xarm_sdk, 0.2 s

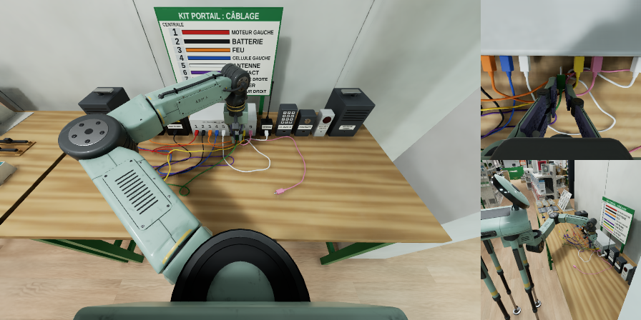R 735 15 49, 8 0 -100, -1 -100 0, 14. Base. Head 0 50. Camera 233 0 505, 64 0 -77, 0 -100 0
arm.set_servo_cartesian([735.4, 15.4, 49.5, 179.8, -4.8, -0.3])
arm.set_gripper_position(97)
base.move(0.0, 0.0, 0.0)
head.move(0.1, 50.3)

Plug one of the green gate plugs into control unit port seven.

arm.set_servo_cartesian([737.2, 15.2, 48.7, 179.8, -4.9, -0.3])
arm.set_gripper_position(0)
base.move(0.1, 0.0, 0.0)
